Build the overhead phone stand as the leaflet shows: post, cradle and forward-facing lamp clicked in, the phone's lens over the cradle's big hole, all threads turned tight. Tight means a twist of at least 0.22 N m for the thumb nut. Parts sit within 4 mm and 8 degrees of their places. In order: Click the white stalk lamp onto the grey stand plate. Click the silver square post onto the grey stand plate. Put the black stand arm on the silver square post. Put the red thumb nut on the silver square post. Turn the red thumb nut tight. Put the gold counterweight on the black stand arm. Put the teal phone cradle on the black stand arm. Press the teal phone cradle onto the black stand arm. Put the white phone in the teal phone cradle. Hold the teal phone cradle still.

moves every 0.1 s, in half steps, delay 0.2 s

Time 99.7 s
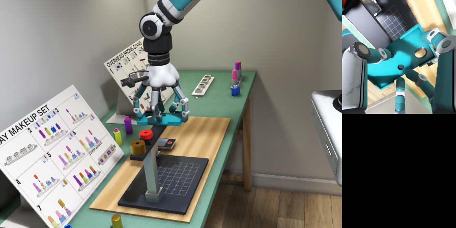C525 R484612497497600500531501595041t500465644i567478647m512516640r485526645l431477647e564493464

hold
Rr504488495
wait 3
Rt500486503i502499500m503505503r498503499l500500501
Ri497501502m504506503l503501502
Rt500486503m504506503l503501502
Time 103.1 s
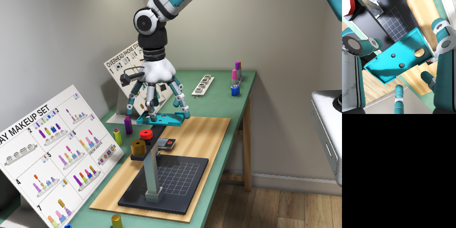C525 R482608495500600500531500595093t500443647i586472646m531543647r469543647l415472647e564493463

Ri522493486m492489502r508489502l480494487
Rt500525499i518494487m492488501r508488501l481494487
Rm490486499r510486499
Rm491488498r509487498l494498495
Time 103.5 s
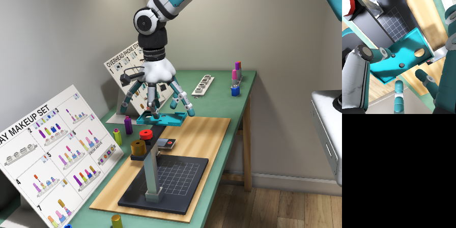C525 R482608495500600500531500595059t500467648i605466635m523532649r477532649l397467636e564493463

Rm494492498r506492498
Rt500501500
hold
hold
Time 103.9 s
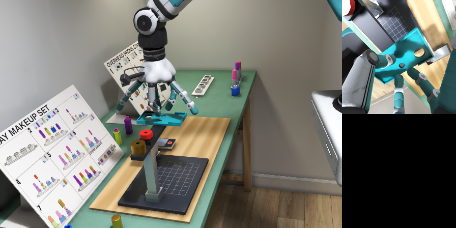C525 R482608495500600500531500595031t500477646i611464629m514519647r486519647l389464630e564493463

R504510500500500498500
R504520498
R502520500
R502514500
R502512500
